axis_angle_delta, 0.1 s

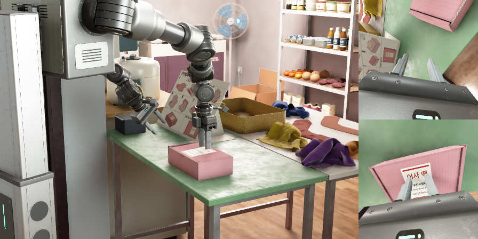R 601 -127 93, 3 -1 -100, -28 -96 0, 34. L 575 101 129, 62 -18 -77, -77 8 -64, 50. Base. Camera -926 -1475 707, 70 68 -24, 70 -72 0

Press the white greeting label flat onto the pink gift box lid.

right position: -1.1 0.4 -0.8; rotation: 0.46 0.85 -0.25 0.2
left position: 0.0 0.0 0.0
base: 0.0 0.0 0.0
